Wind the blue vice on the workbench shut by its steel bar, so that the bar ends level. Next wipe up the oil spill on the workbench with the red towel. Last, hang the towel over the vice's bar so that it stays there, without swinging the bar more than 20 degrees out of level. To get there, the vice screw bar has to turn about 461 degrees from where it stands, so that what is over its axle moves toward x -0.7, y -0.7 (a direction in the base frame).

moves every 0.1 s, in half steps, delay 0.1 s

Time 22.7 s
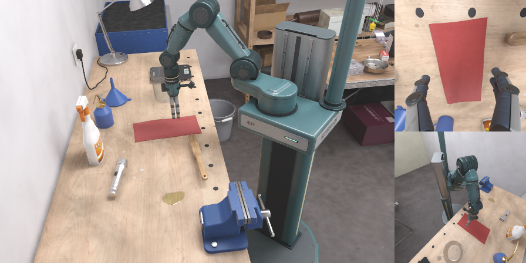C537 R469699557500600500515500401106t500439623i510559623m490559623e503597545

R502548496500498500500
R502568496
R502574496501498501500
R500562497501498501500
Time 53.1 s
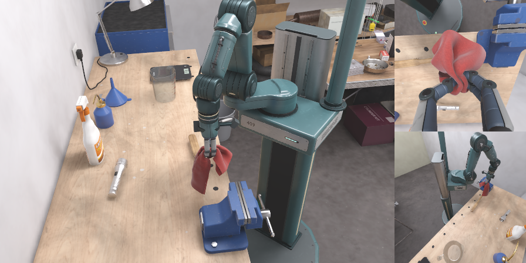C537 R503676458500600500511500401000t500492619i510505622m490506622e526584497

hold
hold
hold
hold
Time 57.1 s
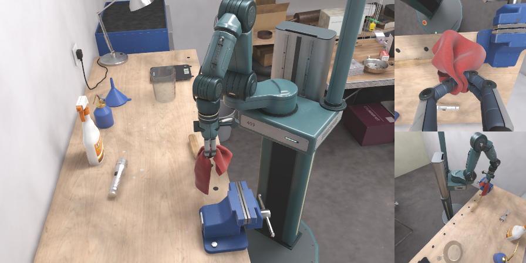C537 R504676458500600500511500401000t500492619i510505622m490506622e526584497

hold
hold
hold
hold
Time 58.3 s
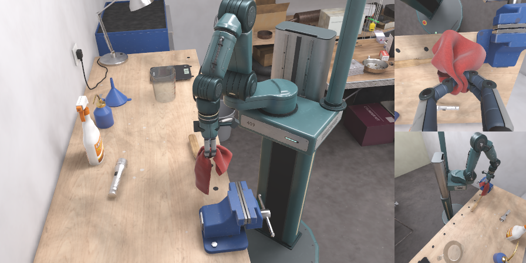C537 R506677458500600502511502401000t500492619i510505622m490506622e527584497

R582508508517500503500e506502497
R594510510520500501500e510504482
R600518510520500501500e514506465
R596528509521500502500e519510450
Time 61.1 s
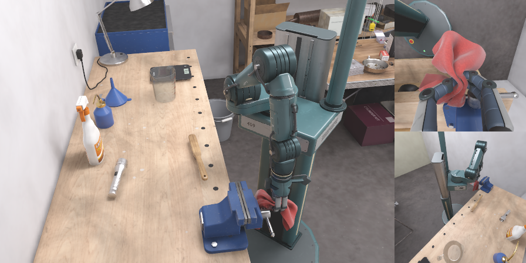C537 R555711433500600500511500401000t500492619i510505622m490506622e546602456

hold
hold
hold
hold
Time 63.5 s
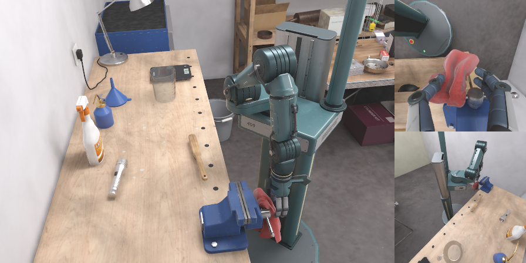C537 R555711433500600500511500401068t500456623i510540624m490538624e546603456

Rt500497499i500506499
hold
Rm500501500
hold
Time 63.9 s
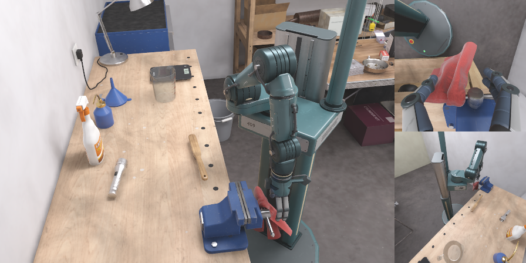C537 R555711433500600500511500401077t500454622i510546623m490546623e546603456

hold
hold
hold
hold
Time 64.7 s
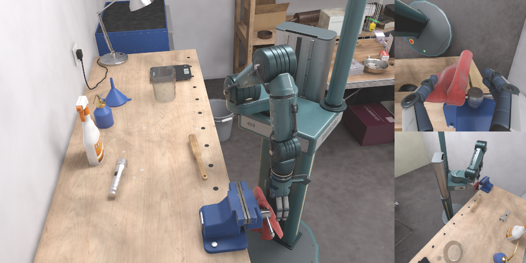C537 R555710433500600500511500401078t500454622i510546623m490546623e546601457

R510454507
R514450506
R524444508e499474540
R536438510
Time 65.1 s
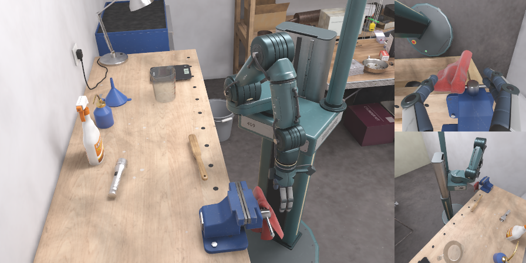C537 R558699434500600499511499401078t500454622i510546623m490546623e545595465

R549434512
R558436512
R551450510
R535464508
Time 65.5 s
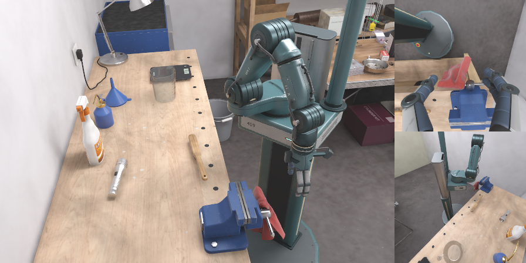C537 R569686436500600499511499401078t500454622i510546623m490546623e547590472

R517480506
hold
hold
hold
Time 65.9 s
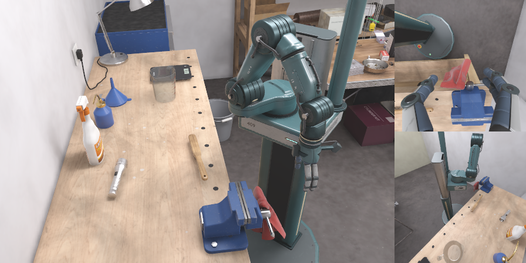C537 R572684436500600500511500401078t500454622i510546623m490546623e547589473

hold
hold
hold
hold
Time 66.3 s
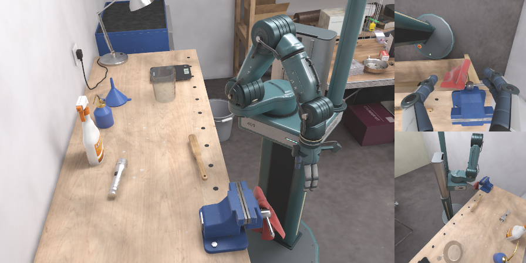C537 R572684436500600500511500401078t500454622i510546623m490546623e547589473

hold
hold
hold
hold
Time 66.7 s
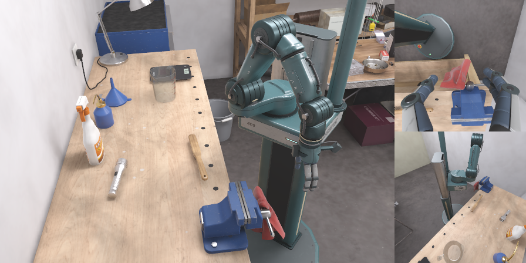C537 R572684436500600500511500401078t500454622i510546623m490546623e547589473

hold
hold
hold
hold
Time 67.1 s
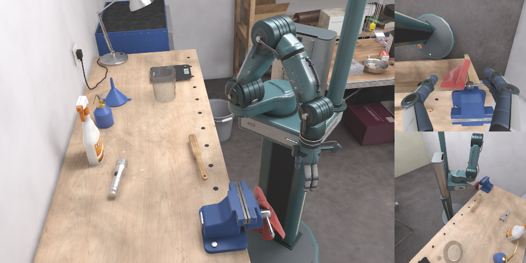C537 R572684436500600500511500401078t500454622i510546623m490546623e547589473

hold
hold
hold
hold
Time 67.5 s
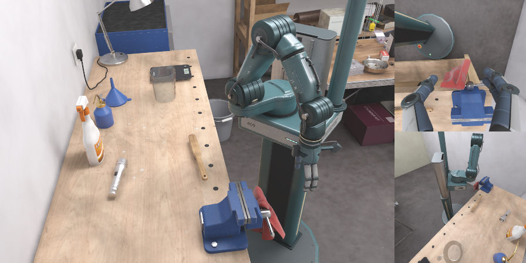C537 R572684436500600500511500401078t500454622i510546623m490546623e547589473

done
